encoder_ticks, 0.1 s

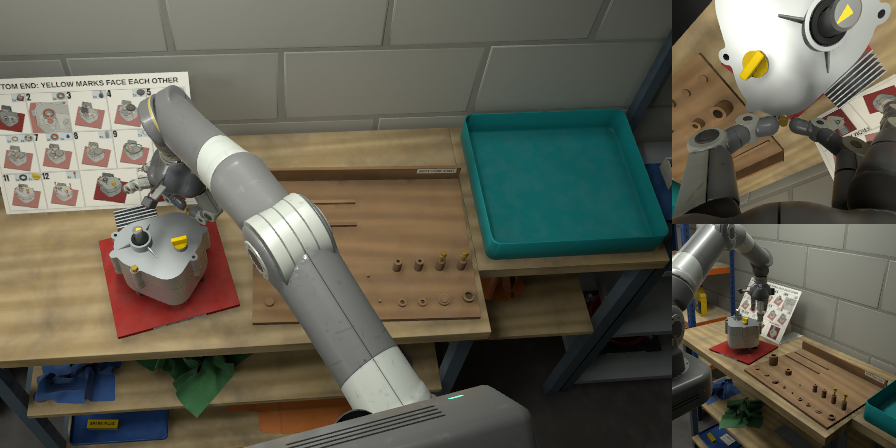R joints -26 57 -6 57 -17 79 -47, 720 290 170, 0 0 -100, 70 71 0, 12, tips 0 -18 157, 30 124 157, 0 17 160, -30 124 157. Torso joints 865. Base. Camera -160 240 1441, 52 -15 -84, -21 -98 4
1748,2696,1984,2696,1857,2942,1517,12,0,-18,157,30,124,157,0,17,160,-30,124,157,865,0,0,2048

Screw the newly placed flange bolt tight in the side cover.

1748,2696,1981,2696,1859,2941,1527,2,0,-13,158,30,124,158,0,12,160,-30,125,157,865,0,0,2048
